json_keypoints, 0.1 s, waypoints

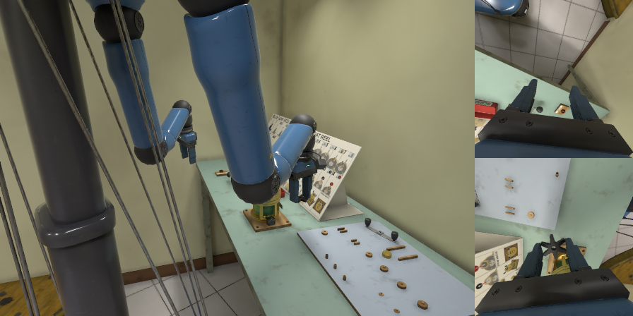R 485 -51 143, 0 -1 -100, -100 6 0, 46. L 390 504 163, 11 10 -99, 2 99 10, 64. Base. Camera -166 -581 527, 58 76 -30, 79 -61 -3
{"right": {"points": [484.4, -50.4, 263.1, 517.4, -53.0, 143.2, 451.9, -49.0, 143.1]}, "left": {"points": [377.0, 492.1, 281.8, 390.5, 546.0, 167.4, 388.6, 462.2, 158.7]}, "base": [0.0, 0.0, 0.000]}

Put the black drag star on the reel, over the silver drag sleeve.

{"right": {"points": [486.3, -32.6, 270.6, 516.9, -30.1, 150.6, 456.0, -35.8, 150.6]}, "left": {"points": [377.5, 492.2, 281.2, 390.7, 546.0, 166.8, 388.8, 462.3, 158.2]}, "base": [0.1, -0.4, 0.000]}
